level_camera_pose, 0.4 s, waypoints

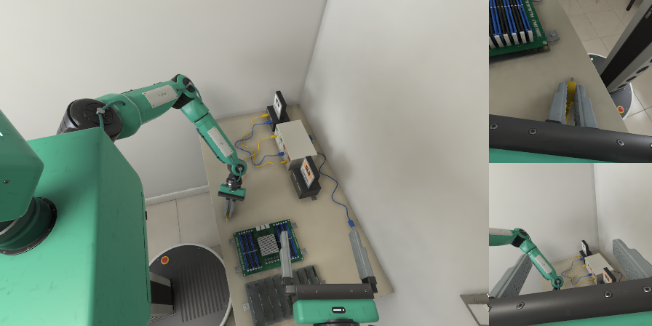R 131 424 105, -1 7 100, 100 -1 1, 110. L -67 1008 357, -18 61 -77, -97 0 23, 11. Base. Camera 1019, 0 85 52, 100 0 0
R533606276499507600600499501110 L483752339482561423403500523011 B500500500

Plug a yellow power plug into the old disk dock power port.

L492744341504559420400501495000
